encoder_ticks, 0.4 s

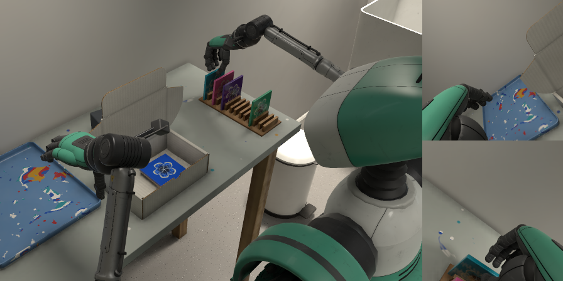R joints 82 45 -58 52 67 -56 2, 722 -407 954, 10 1 -99, 99 0 10, 16, tips 15 31 124, 21 62 126, 4 62 126, -13 63 121, -28 65 109. L joints 48 41 -15 127 34 -98 34, 525 224 1067, 27 0 -96, -96 0 -27, 96, tips 15 12 123, 21 -106 124, 4 -106 125, -13 -107 122, -28 -104 102. Torso joints 229. Base. Camera -78 606 1732, 47 -61 -63, -74 -66 8
2983,2558,1388,2637,2813,1413,2074,16,15,31,124,21,62,126,4,62,126,-13,63,121,-28,65,109,2590,2510,1879,3491,2436,931,2429,96,15,12,123,21,-106,124,4,-106,125,-13,-107,122,-28,-104,102,229,0,0,2048

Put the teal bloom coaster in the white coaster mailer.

2981,2564,1354,2642,2828,1442,2081,16,15,31,125,21,62,126,4,62,126,-12,64,121,-28,64,109,2593,2510,1880,3492,2437,929,2429,96,15,12,123,21,-106,124,4,-106,125,-13,-107,122,-28,-104,102,228,0,0,2048
